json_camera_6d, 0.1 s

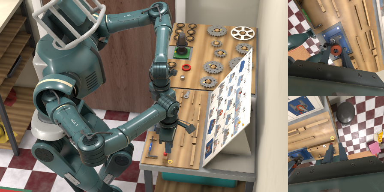R 92 187 1754, 5 74 67, -25 66 -71, 17. L 81 49 1959, 9 69 72, 64 51 -57, 33. Base. Camera 1428, -5 -74 -67
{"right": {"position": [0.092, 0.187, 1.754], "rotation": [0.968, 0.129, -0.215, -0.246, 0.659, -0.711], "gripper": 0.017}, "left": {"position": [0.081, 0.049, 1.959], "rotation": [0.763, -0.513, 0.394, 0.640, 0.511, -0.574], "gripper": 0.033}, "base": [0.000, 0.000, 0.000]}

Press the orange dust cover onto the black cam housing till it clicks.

{"right": {"position": [0.092, 0.187, 1.754], "rotation": [0.968, 0.129, -0.215, -0.246, 0.659, -0.711], "gripper": 0.017}, "left": {"position": [0.082, 0.049, 1.960], "rotation": [0.763, -0.512, 0.395, 0.640, 0.511, -0.574], "gripper": 0.025}, "base": [0.000, 0.000, 0.000]}
